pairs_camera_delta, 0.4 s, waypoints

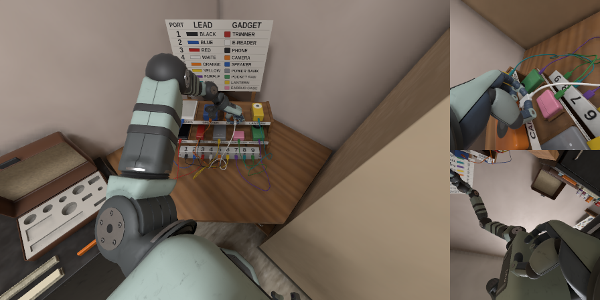R 104 353 394, 1 -89 -45, -94 -17 31, 14, tips 15 21 91, 14 58 92, 6 36 62, -9 34 55. L 49 -122 739, 7 60 80, -100 9 2, 3, tips 13 -28 90, 15 -49 92, 6 -38 53, -8 -36 47. Base. Head 39 52. Camera 1510, 0 -62 -79

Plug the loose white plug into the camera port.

R: position x=+0 y=+0 z=+0 grip=+1 thumb thumb_x=+1 thumb_y=-1 thumb_z=+0 index index_x=+0 index_y=-1 index_z=+0 middle middle_x=+0 middle_y=+0 middle_z=+0 ring ring_x=+0 ring_y=+0 ring_z=-1 | L: position x=-5 y=-7 z=+14 rotation rx=-2.4 ry=+0.6 rz=-1.8 grip=-3 thumb thumb_x=+1 thumb_y=-8 thumb_z=-4 index index_x=+1 index_y=+7 index_z=-4 middle middle_x=+0 middle_y=+0 middle_z=+0 ring ring_x=+0 ring_y=+0 ring_z=+0 | base forward=+0 left=+0 turn_left=+0.0
